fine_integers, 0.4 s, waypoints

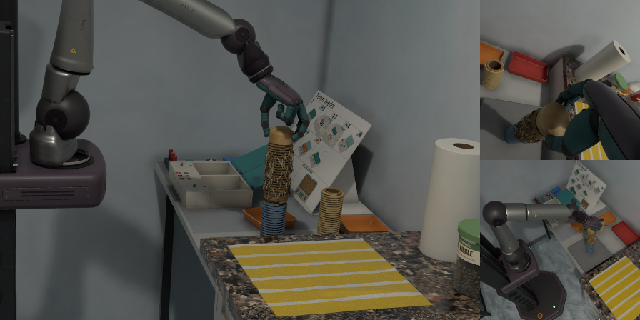R 535 -94 327, -1 -1 -100, 92 -38 0, 48, tips 15 15 124, 24 79 126, 6 77 125, -10 43 56, -22 42 51. Base. Camera -32 -1716 788, 27 92 -30, 96 -26 8
53523,-9379,32656,26093,17457,-143,4781,1521,1529,12421,2362,7905,12552,589,7715,12518,-986,4296,5575,-2191,4203,5096,0,0,0

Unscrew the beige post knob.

53660,-9447,32594,20392,23861,-48,3336,1733,4366,11749,2187,6224,12244,602,6253,12094,-997,4333,5555,-2142,4159,5130,-17,19,1
